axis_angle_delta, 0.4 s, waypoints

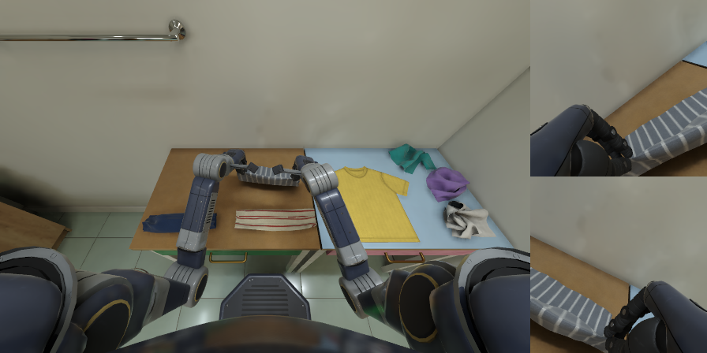R 494 -112 906, 16 12 -98, 98 -15 14, 0, tips 15 36 125, 24 45 124, 7 48 125, -10 43 56, -22 42 51. L 524 87 902, 12 -12 -98, -98 12 -14, 0, tips 15 -38 125, 24 -50 126, 6 -50 127, -10 -43 56, -22 -42 51. Base. Head 0 54. Camera 106 0 1448, 58 0 -82, 0 -100 0

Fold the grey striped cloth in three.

right position: -2.1 0.4 -2.2; rotation: -0.32 0.86 0.40 0.1; gripper: 0.1; thumb: 0.1 1.3 -0.4; index: -0.2 -0.3 -0.1; middle: -0.1 -0.5 -0.2; ring: 0.0 0.0 0.0; little: 0.0 0.0 0.0
left position: -2.1 0.3 -2.2; thumb: 0.1 -1.4 -0.5; index: -0.2 0.5 -0.2; middle: -0.1 0.8 -0.4; ring: 0.0 0.0 0.0; little: 0.1 0.1 0.0
base: 0.0 0.0 0.0
head: -0.1 0.0
